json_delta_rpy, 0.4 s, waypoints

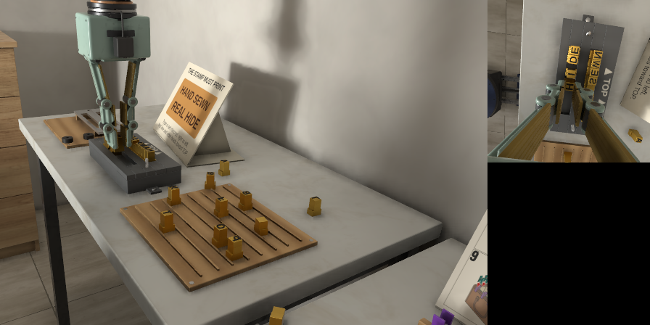R 746 343 75, 0 1 -100, 100 0 0, 15. Camera 450 -512 369, 55 75 -36, 82 -57 6

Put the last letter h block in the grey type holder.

{"arm": {"position": {"x": 0.8, "y": 10.4, "z": -15.3}, "grip": 0.00}}
